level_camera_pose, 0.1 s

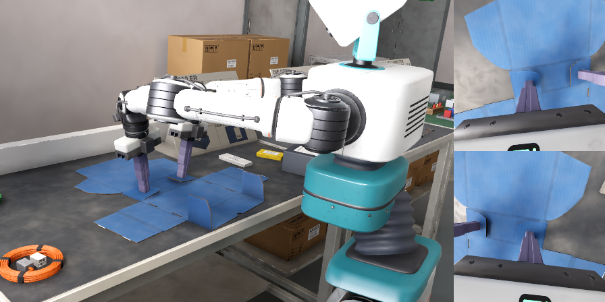R -104 530 1402, -10 99 -13, 58 17 79, 0. L -199 529 1271, 11 98 14, 58 -18 80, 0. Base. Camera 1350, 2 30 95, 100 -7 0
R474632600490599487558517579000 L450632568511598514558482580000 B500500500

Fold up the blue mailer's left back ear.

R475624603487597482557522579000 L448625565514597518557477579000
